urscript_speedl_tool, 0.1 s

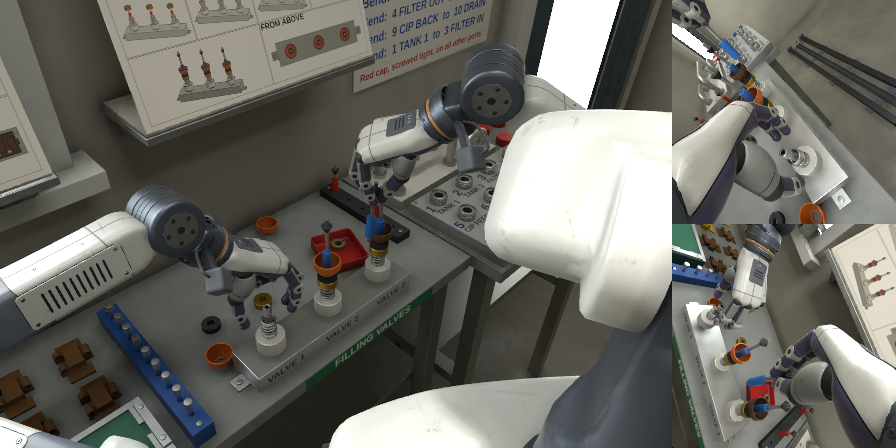R 57 431 627, -7 97 24, -99 -11 13, 0, tips 15 41 124, 24 51 125, 6 53 125, -10 42 60, -21 40 54. L -100 571 539, 0 100 0, -84 0 -54, 55, tips 15 -12 124, 24 -82 125, 6 -82 125, -10 -41 66, -21 -39 59. Base. Camera 1484, 0 61 79, 100 0 0

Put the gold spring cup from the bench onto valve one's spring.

speedl(in_tool([0.000, 0.000, 0.000, 0.00, 0.00, 0.00]), a=5) # right
rq_move(255) # right
set_thumb([0.000, 0.000, 0.000]) # right
set_index([0.000, 0.000, 0.000]) # right
set_middle([0.000, 0.000, 0.000]) # right
set_ring([0.000, 0.000, 0.000]) # right
set_little([0.000, 0.000, 0.000]) # right
speedl(in_tool([-0.069, -0.024, -0.034, 0.00, 0.00, 0.00]), a=5) # left
rq_move(136) # left
set_thumb([0.000, 0.000, 0.000]) # left
set_index([0.000, 0.000, 0.000]) # left
set_middle([0.000, 0.000, 0.000]) # left
set_ring([0.000, 0.000, 0.000]) # left
set_little([0.000, 0.000, 0.000]) # left
set_base([0.000, 0.000, 0.00])
